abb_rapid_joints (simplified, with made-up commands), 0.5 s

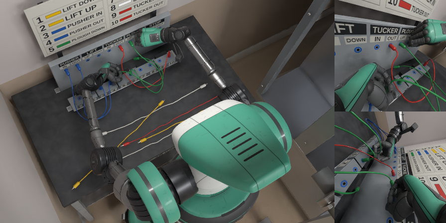R joints 41 14 -16 70 59 -57 -91, 669 -124 146, 67 5 -74, 12 98 17, 0, tips 18 39 106, 20 51 108, 7 44 69, -10 41 61, -21 40 55. L joints 45 10 -27 52 74 -60 -1, 592 16 72, -30 -68 -67, -94 33 8, 0, tips 20 -39 104, 20 -48 105, 7 -44 67, -10 -40 60, -21 -40 54. Torso joints 360. Base. Camera -141 326 1492, 31 -26 -91, -51 -86 7
T_ROB_R: MoveAbsJ [40.7,14.0,-15.9,70.4,59.4,-56.9,-90.7], v10, fine, tool0;
T_ROB_R: g_MoveTo 0.0;
T_ROB_R: Set_thumb [17.6,39.4,106.0];
T_ROB_R: Set_index [19.7,50.8,107.6];
T_ROB_R: Set_middle [6.7,44.0,68.7];
T_ROB_R: Set_ring [-9.7,40.7,61.0];
T_ROB_R: Set_little [-21.3,40.0,55.3];
T_ROB_L: MoveAbsJ [44.7,10.3,-27.1,51.6,73.8,-59.6,-1.0], v10, fine, tool0;
T_ROB_L: g_MoveTo 0.0;
T_ROB_L: Set_thumb [20.2,-38.9,104.0];
T_ROB_L: Set_index [20.2,-47.8,104.8];
T_ROB_L: Set_middle [6.6,-43.7,67.1];
T_ROB_L: Set_ring [-9.6,-40.2,59.6];
T_ROB_L: Set_little [-21.2,-39.7,53.9];
Set_torso [359.6];
Set_base [0.0,0.0,0.0];

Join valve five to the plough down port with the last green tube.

T_ROB_R: MoveAbsJ [41.6,13.6,-16.0,68.6,59.6,-56.6,-91.4], v20, fine, tool0;
T_ROB_R: Set_thumb [18.4,41.0,104.9];
T_ROB_R: Set_index [20.1,48.6,106.3];
T_ROB_R: Set_middle [6.6,43.9,68.6];
T_ROB_R: Set_ring [-9.8,40.8,60.8];
T_ROB_R: Set_little [-20.9,40.1,55.2];
T_ROB_L: MoveAbsJ [44.9,9.8,-27.0,49.0,74.1,-59.4,-2.6], v30, fine, tool0;
T_ROB_L: g_MoveTo 0.1;
T_ROB_L: Set_thumb [21.4,-60.1,90.3];
T_ROB_L: Set_index [24.5,-30.7,91.3];
T_ROB_L: Set_middle [6.6,-44.2,63.2];
T_ROB_L: Set_ring [-10.1,-41.5,56.9];
T_ROB_L: Set_little [-21.5,-41.7,51.1];
Set_base [0.2,0.1,0.0];
